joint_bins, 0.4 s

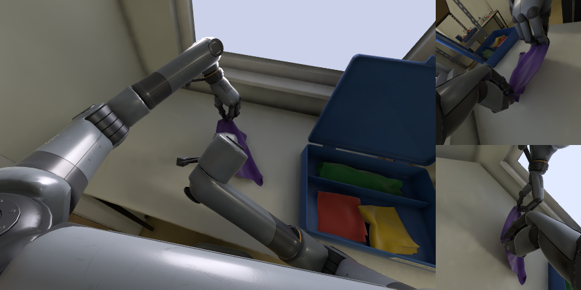R joints 14 8 -61 121 -18 -102 56, 402 54 902, 1 0 -100, 100 6 1, 0, tips 16 45 121, 25 58 124, 6 58 125, -13 53 121. L joints 54 31 -40 74 92 -90 -73, 587 65 892, -1 0 -100, 42 91 0, 0, tips 18 -43 122, 25 -59 125, 6 -56 124, -13 -51 121. Torso joints 656. Base. Head 10 56. Camera 120 12 1399, 55 10 -83, 17 -99 0

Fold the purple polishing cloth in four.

138 133 137 146 142 124 110 0 128 128 128 128 127 127 128 127 127 128 128 128 124 141 140 143 134 130 148 0 128 128 128 128 128 128 128 128 128 128 128 128 128 128 128 128 128 128
